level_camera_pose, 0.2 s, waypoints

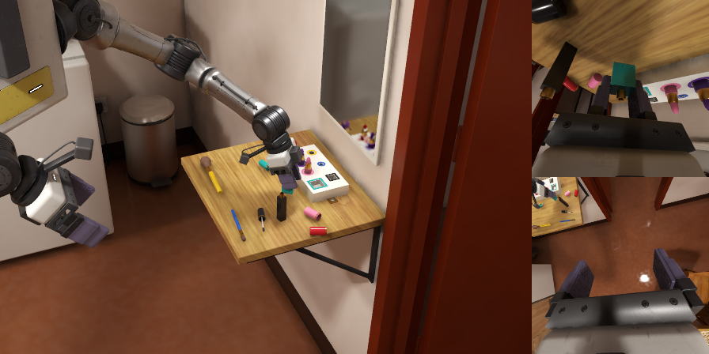R -271 697 866, 62 74 28, 37 4 -93, 94. L 75 1109 1525, 32 94 -10, 29 0 96, 30. Base. Camera 2016, 0 58 81, 100 -1 0
R432674467562574528537504407094 L519777631532594490529500596030 B500500500

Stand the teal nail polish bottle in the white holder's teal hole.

L526769634532595499505500600026
